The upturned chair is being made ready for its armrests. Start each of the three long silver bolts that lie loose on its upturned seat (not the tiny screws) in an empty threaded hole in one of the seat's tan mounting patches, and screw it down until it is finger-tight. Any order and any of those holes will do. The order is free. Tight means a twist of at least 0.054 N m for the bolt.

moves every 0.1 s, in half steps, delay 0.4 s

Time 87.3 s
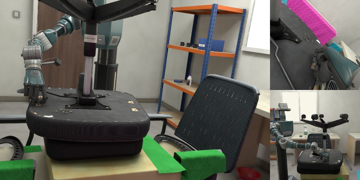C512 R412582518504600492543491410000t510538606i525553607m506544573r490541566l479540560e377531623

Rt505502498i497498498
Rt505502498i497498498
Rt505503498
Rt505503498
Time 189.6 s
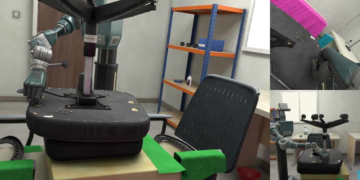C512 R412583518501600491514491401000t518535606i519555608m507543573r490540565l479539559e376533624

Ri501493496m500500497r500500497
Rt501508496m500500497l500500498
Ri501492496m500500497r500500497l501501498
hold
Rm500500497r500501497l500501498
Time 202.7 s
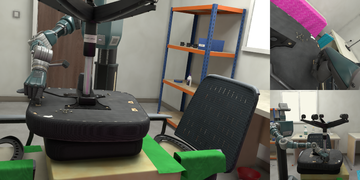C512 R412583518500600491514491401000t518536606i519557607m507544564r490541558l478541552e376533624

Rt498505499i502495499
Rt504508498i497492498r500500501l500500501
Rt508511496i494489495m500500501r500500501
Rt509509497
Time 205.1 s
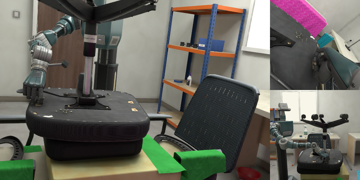C512 R411583518500600491514492401000t510536606i527556607m507545569r490541563l479541557e376533624

Rt508509496i498494496
Rt508509495
hold
Rt503508495
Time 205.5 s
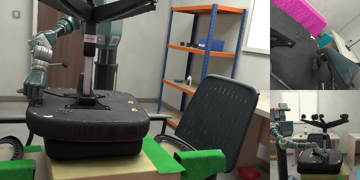C512 R412583518500600491514491401000t511538607i523551607m507545569r490541563l479541557e376533624

R496498498
Rt502508496i499495496
hold
hold
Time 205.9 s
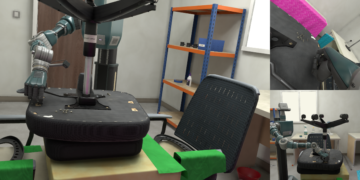C512 R412583518500600491514491401000t519540605i522550606m507545569r490541563l479541557e377533624

Rt499506496i501497497
Rt497499499i502503500
Rt496495500i502508501
Rt496495500
Rt498496500i500505501
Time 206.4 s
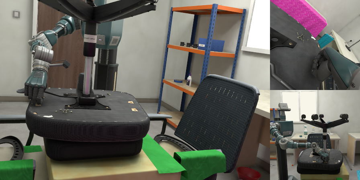C512 R413583518500600491514491401000t520540605i520551606m507545569r490541563l479541557e377533624

Rt500498500i498502500
R504498502t502499500i497501500
Rt500501500i501500500
Rt500500501i499501501m500500502r500500501
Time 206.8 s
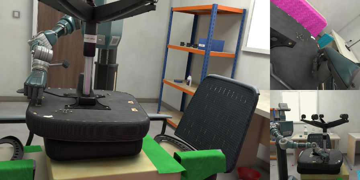C512 R411583518500600491514491401001t516535605i522558607m507545569r490541563l479541557e376533624

Rt500499501i498501501m499499505r500500502l500500502
hold
Rr500500502
R500498500l500499501
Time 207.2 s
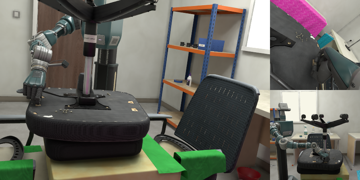C512 R411583518500600491514491401003t517534605i521559607m507545570r490541563l479541557e376533624

Rr500499501
hold
hold
hold
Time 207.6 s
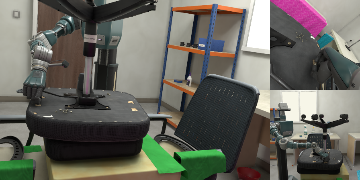C512 R412583518500600491514492401004t517533606i518560608m506543574r490541565l479540559e376533624

Rt500504500i500496500
Rt500505500i500495500
Rt500502500i501495500
Rt500498500i501495500
Rt501501498i501497498
Rt501506496i501495496m500500497r500500497l501500498
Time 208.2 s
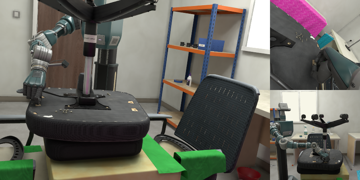C512 R411583518500600491514492401000t517535607i518558608m506543574r490540566l478539559e376533623

Rt501510495i501493495
Rm500500497r500500497l501500497
Ri501492496m500500497r500500497
Rm500500497l501500498
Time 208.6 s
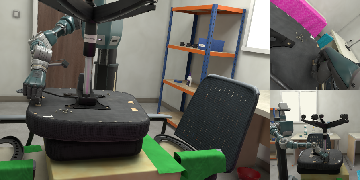C512 R411583518500600492514492401000t518535606i519555608m506543574r490540565l479539559e377533623

R500498500t501508496m500500497r500500497l500500498
Rm500500497r500500497l500500498
hold
Rm500500497r500501497l500501498
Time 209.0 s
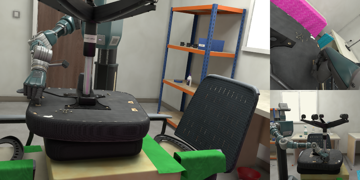C512 R412583518500600491514492401000t518537605i519554607m506544569r490540561l479539556e377533623

hold
Rm500500497l500501498
hold
Rm500501498r499501499l500501499
hold
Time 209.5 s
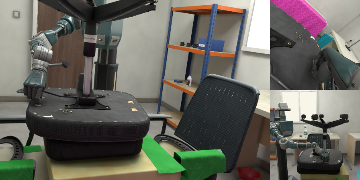C512 R412583518500600491514491401000t518537605i519554607m506544565r490541557l479540552e377533623

hold
Rt500508496r500502499
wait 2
Rt501507497i501494497m500500501r500499501l500500501
Rt500499499i500503499m500500502r500499502
Rt500497500i501505500m500500503r500499503l500499502
Rt497498500i503504500l501499502
Rt494500500i505501500m500500502r500499502l501499502
Rt492501500i507498500m500500502r500499502
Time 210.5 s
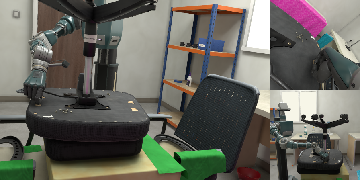C512 R412583518500600491514491401000t518536605i519555607m506545563r490542557l478542552e377533623

Rt494502500i505496500l500500501
Rt498505499i501495499m500500502l500500501
Rt504509497i496491497r500500501
Rt507512496i494489495
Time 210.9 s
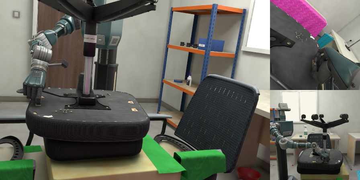C512 R411583517500600491514491401002t513534606i524558607m506545566r490541560l478540554e377533623

R504498502t508509497r500500501l501500501
Rt508509496
Ri497493495m500500501
Rt507510495
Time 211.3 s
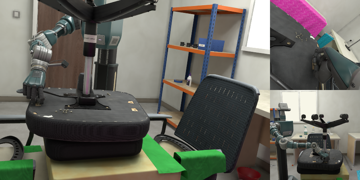C512 R411583518500600491514491401000t512537606i524552606m506545568r490541561l478540555e377533623

Rt504509495
hold
Rt503509494
Rr500500501
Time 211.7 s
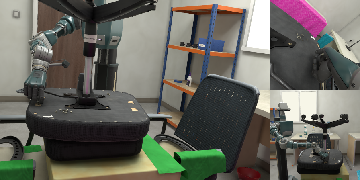C512 R412583518500600491514491401000t518538606i523548605m506545569r490541561l479540556e377533623

Rt502509495
Rt499497501i496506502
Rt499496501i495509502
Rt499495500i496509501
Rt497497500i499505500
Rt494499500i504501500
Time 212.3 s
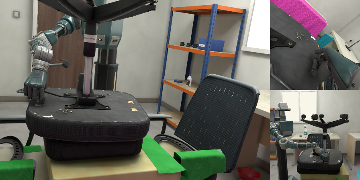C512 R412583518500600491514491401000t520539605i523549606m506545569r490541562l479540556e377533623

Rt492501500i507499500
Rt492502500i507497500
Rt496503499i503496499
Rt502507498i498493498
